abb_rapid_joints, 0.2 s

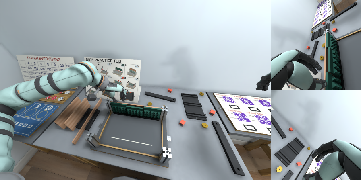R joints 126 108 -88 125 121 -90 72, 428 -325 322, 0 0 -100, 100 0 0, 40, tips 12 13 105, 20 66 105, 6 66 105. L joints 64 76 -40 125 109 -74 30, 451 168 176, 1 -1 -100, -59 81 -1, 22, tips 13 -22 105, 20 -56 105, 6 -57 105. Torso joints 208. Base. Camera 169 18 516, 72 17 -67, 20 -98 -3
T_ROB_R: MoveAbsJ [126.3,108.3,-88.0,125.4,121.3,-90.1,71.7], vmax, fine, tool0;
T_ROB_R: g_MoveTo 40.3;
T_ROB_R: Set_thumb [12.3,12.7,104.8];
T_ROB_R: Set_index [19.9,65.5,105.4];
T_ROB_R: Set_middle [5.6,65.6,105.2];
T_ROB_L: MoveAbsJ [64.0,76.4,-40.1,124.7,108.7,-73.6,30.0], vmax, fine, tool0;
T_ROB_L: g_MoveTo 21.7;
T_ROB_L: Set_thumb [12.6,-22.2,104.6];
T_ROB_L: Set_index [20.0,-56.4,104.9];
T_ROB_L: Set_middle [5.5,-56.6,105.2];
Set_torso [208.1];
Set_base [0.0,0.0,0.0];

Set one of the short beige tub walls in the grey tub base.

T_ROB_R: Set_thumb [12.5,12.5,104.8];
T_ROB_R: Set_index [19.9,65.6,105.4];
T_ROB_R: Set_middle [5.5,65.7,105.2];
T_ROB_L: MoveAbsJ [61.9,77.8,-37.3,121.8,118.5,-74.3,15.0], vmax, fine, tool0;
T_ROB_L: Set_thumb [12.8,-22.2,104.6];
T_ROB_L: Set_index [20.0,-56.5,104.8];
T_ROB_L: Set_middle [5.5,-56.6,105.1];
